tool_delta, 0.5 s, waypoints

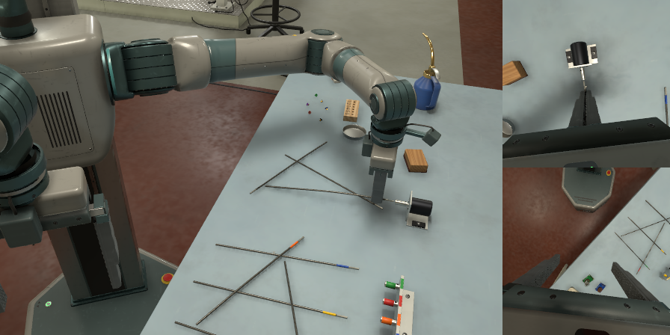R -245 480 371, 0 100 0, 96 0 27, 128. L 284 702 794, 6 100 7, -31 9 -95, 3. Camera 740, 0 62 79, 100 0 0

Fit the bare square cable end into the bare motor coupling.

R500500500500500500500 L504500500499500500497
